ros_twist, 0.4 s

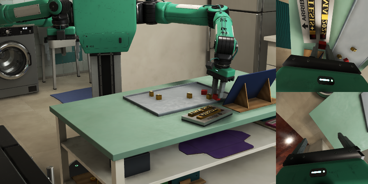R 574 -199 1099, 0 0 -100, 0 100 0, 110. L 699 426 939, -12 -8 -99, -86 -48 14, 25. Base. Camera 2295 -88 1450, -95 11 -29, 12 99 -2

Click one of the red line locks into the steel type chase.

right_twist: {linear: {x: 0.000, y: 0.000, z: 0.000}, angular: {x: 0.00, y: 0.00, z: 0.00}}
right_gripper: {position: 0.110}
left_twist: {linear: {x: 0.074, y: 0.025, z: -0.050}, angular: {x: -0.05, y: 0.01, z: 0.31}}
left_gripper: {position: 0.000}
cmd_vel: {linear: {x: 0.000, y: 0.000}, angular: {z: 0.000}}
